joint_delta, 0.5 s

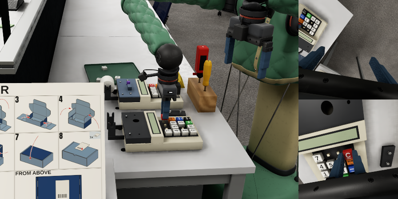R joints 100 11 -108 95 -82 73 105, 728 155 73, 0 0 -100, -42 -91 0, 21. L joints 110 67 -91 103 -79 105 -142, 715 466 354, 0 0 -100, 0 100 0, 110. Torso joints 523. Base. Camera 1479 1145 711, -51 -74 -43, -84 55 5

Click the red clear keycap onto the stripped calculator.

R487497492495488490501479 L500500500499500500500500 B500500500
